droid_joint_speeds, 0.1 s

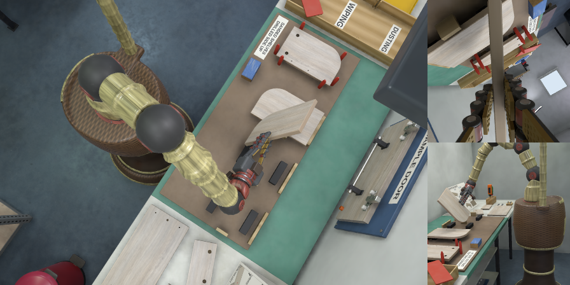R joints 13 26 36 89 -110 -76 59, 578 135 221, 3 93 -38, -86 22 47, 14. Torso joints 252. Base. Camera 534 -158 1417, -9 16 -98, 87 49 0

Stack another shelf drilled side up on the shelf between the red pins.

[-0.31, -0.23, 0.15, 0.00, 0.20, 0.24, -1.20, 1.00, 0.000, 0.000, 0.000, 0.00]
